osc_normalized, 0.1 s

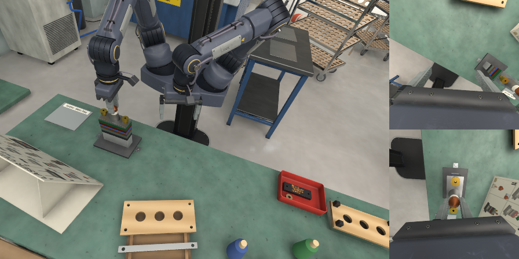R 523 -131 1004, 0 1 -100, 99 15 0, 27. L 482 105 1031, 0 0 -100, 45 -89 0, 110. Base. Camera 1032 253 1576, -68 -10 -73, -30 94 16

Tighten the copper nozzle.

[0.002, 0.002, -0.001, -0.007, 0.000, -0.317, 1.00, 0.000, 0.000, 0.000, 0.000, 0.000, 0.000, -0.99, 0.000, 0.000, 0.000]
